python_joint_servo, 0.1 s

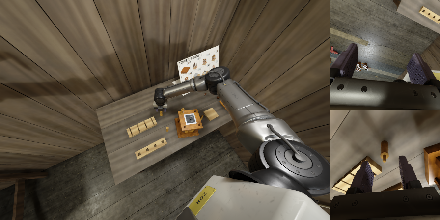R joints 68 41 -104 83 75 -60 92, 522 -266 909, -1 0 -100, -69 -73 0, 50. L joints 160 68 -127 114 124 -108 44, 352 380 1466, 0 0 -100, 0 -100 0, 94. Torso joints 517. Base. Head -40 63. Camera 208 -41 1646, 35 -29 -89, -65 -76 0
right.servo_j([1.180, 0.711, -1.821, 1.453, 1.306, -1.048, 1.609])
right.gripper.move(0.050)
left.servo_j([2.795, 1.183, -2.211, 1.995, 2.159, -1.882, 0.761])
left.gripper.move(0.094)
torso.move(0.517)
base.move(0.000, 0.000, 0.000)
head.move(-0.701, 1.098)

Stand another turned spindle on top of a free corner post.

right.servo_j([1.173, 0.707, -1.823, 1.448, 1.292, -1.042, 1.626])
right.gripper.move(0.047)
head.move(-0.700, 1.098)
